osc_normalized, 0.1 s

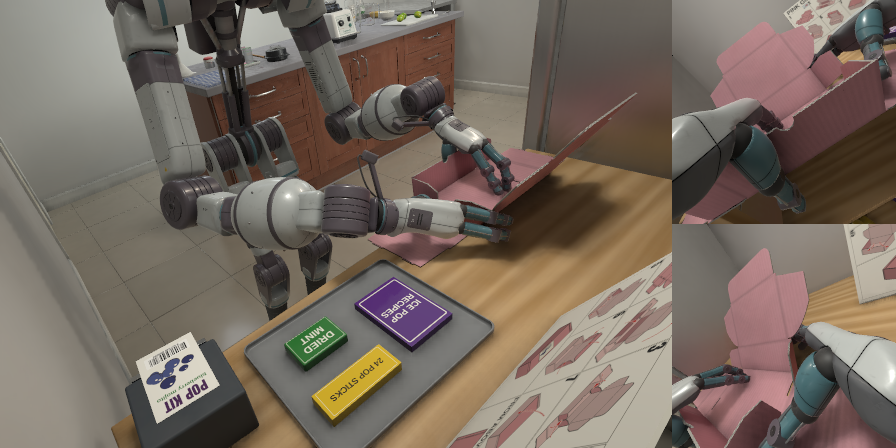R 715 37 913, -17 87 -46, 98 19 -2, 119, tips 21 -36 139, 30 152 139, 5 152 140. L 642 199 877, 30 -2 -95, -95 7 -30, 119, tips 21 11 152, 30 -130 153, 5 -133 154. Base. Camera 1120 -558 1363, -68 49 -54, 65 75 -14

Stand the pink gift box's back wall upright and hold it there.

[-0.054, 0.007, 0.008, -0.011, -0.006, -0.013, -1.00, 0.000, 0.000, 0.000, 0.000, 0.000, 0.000, 0.000, 0.000, 0.000, 0.000, 0.000, 0.000, 0.000, 0.000, 0.000, -0.99, 0.000, 0.000, 0.000, 0.000, 0.000, 0.000, 0.000, 0.000, 0.000, 0.000, 0.000, 0.000]
